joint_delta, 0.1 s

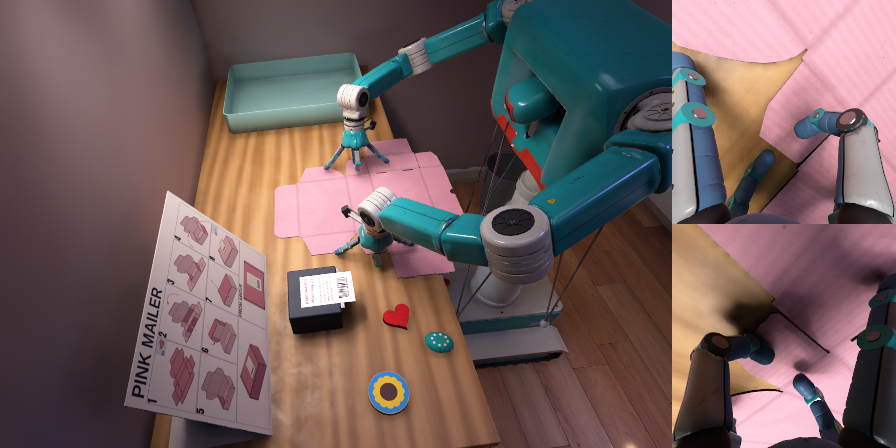R joints 49 36 -48 83 68 -82 -45, 500 -174 7, 1 24 -97, 1 97 24, 28, tips 0 -20 110, 95 0 109, 0 21 111, -92 0 112. L joints 72 42 -86 83 -88 57 -38, 496 148 4, 0 -25 -97, 1 -97 25, 29, tips 0 22 111, 93 0 112, 0 -21 111, -95 0 110. Torso joints 413. Base. Camera 605 751 795, -2 -66 -75, -99 9 -6

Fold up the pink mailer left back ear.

R495494496486499511489502t500498501i502500498m500500500r498500498 L500488498490498499503501t500500500i503500497m500500501r498500499 B500500500
